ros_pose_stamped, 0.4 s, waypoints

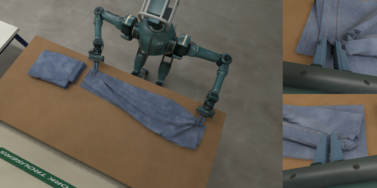R 417 -352 61, 84 21 -49, 25 -97 1, 6. L 477 548 40, 82 0 -57, 0 -100 0, 15. Base. Camera 797 221 1181, -29 -13 -95, -41 91 0
right_pose: {position: {x: 0.4173, y: -0.3519, z: 0.0609}, orientation: {x: -0.857, y: -0.111, z: -0.499, w: 0.058}}
right_gripper: {position: 0.0055}
left_pose: {position: {x: 0.4769, y: 0.5477, z: 0.0396}, orientation: {x: 0.886, y: -0.002, z: 0.464, w: 0.001}}
left_gripper: {position: 0.0146}
base: {forward: 0.0000, left: 0.0000, turn_left: 0.000}

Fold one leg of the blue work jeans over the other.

right_pose: {position: {x: 0.4170, y: -0.3520, z: 0.0610}, orientation: {x: -0.857, y: -0.111, z: -0.499, w: 0.058}}
right_gripper: {position: 0.0070}
left_pose: {position: {x: 0.4748, y: 0.5669, z: 0.0359}, orientation: {x: 0.887, y: -0.001, z: 0.462, w: 0.001}}
left_gripper: {position: 0.0606}
base: {forward: 0.0001, left: 0.0000, turn_left: 0.000}
